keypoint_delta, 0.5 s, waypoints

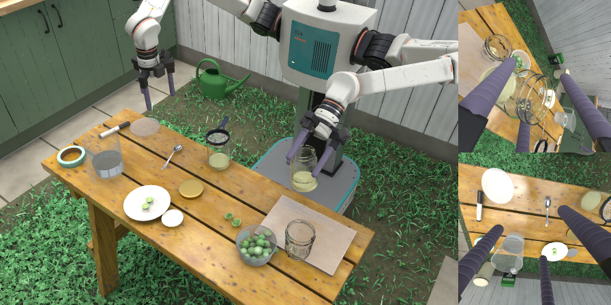R -260 752 1101, 1 100 0, 94 0 34, 105. L 176 731 750, -54 57 -62, -54 -80 -27, 86. Camera 1725, -1 68 74, 100 1 0

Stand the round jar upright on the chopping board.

R500500500 L547579452516535517460473513
